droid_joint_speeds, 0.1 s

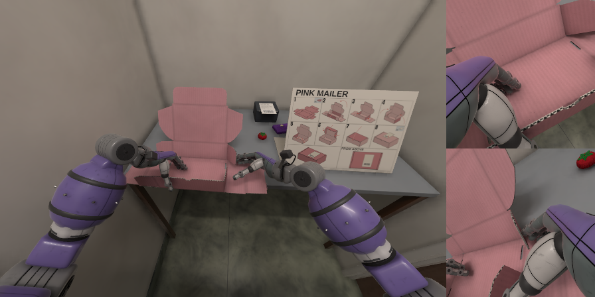R joints 49 32 -29 106 60 -46 63, 524 -25 63, -5 92 -40, 97 -6 -25, 96, tips 15 -12 123, 20 105 124, 4 106 125, -12 107 122. L joints 46 31 -8 112 47 -88 22, 488 187 32, -20 -31 -93, -98 14 16, 92, tips 15 5 124, 21 -101 126, 4 -103 125, -13 -103 122. Torso joints 371. Base. Head 4 44. Camera 182 3 475, 72 5 -69, 6 -100 0

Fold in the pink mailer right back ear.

[0.05, -0.36, -0.18, 0.07, -0.57, -0.03, 0.17, 0.00, 0.000, 0.000, 0.000, 0.000, 0.000, 0.000, 0.000, 0.000, 0.000, 0.000, 0.000, 0.000, 0.00, 0.00, 0.00, -0.01, 0.00, 0.00, 0.00, 0.05, 0.000, 0.000, 0.000, 0.000, 0.000, 0.000, 0.000, 0.000, 0.000, 0.000, 0.000, 0.000, 0.000, 0.000, 0.000, 0.00, 0.00, 0.00]
